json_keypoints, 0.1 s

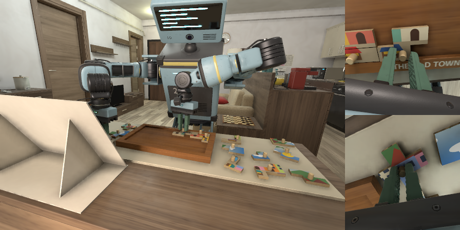R 576 -249 38, 0 0 -100, -17 -99 0, 11. L 398 29 50, 0 0 -100, -35 -94 0, 21. Base. Camera 1079 165 296, -93 -26 -26, -27 96 2
{"right": {"points": [575.8, -248.7, 158.1, 578.8, -234.1, 38.1, 573.7, -264.3, 38.2]}, "left": {"points": [398.8, 28.4, 170.1, 391.4, 9.8, 50.1, 405.6, 47.8, 50.2]}, "base": [0.0, 0.0, 0.000]}

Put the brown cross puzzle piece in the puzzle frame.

{"right": {"points": [572.6, -243.5, 188.1, 574.8, -234.2, 68.1, 571.3, -253.9, 68.2]}, "left": {"points": [402.6, 33.1, 190.1, 395.4, 14.5, 70.1, 409.2, 52.6, 70.2]}}
